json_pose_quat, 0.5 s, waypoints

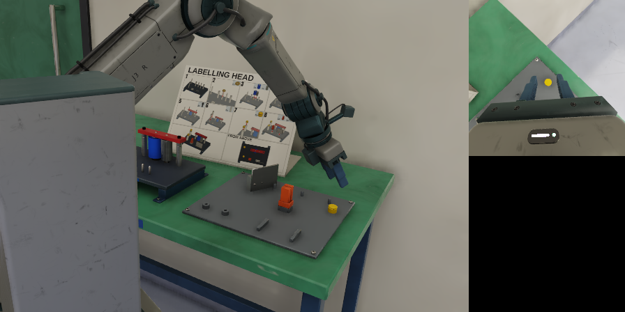R 4 -679 94, -17 -51 -84, -95 32 0, 40. Base. Camera -563 118 497, 72 -60 -36, -62 -78 5
{"arm": {"position": [0.004, -0.679, 0.094], "rotation": [0.226, 0.559, -0.781, 0.164], "gripper": 0.040}, "base": [0.000, 0.000, 0.000]}

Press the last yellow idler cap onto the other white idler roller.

{"arm": {"position": [0.005, -0.680, 0.019]}}
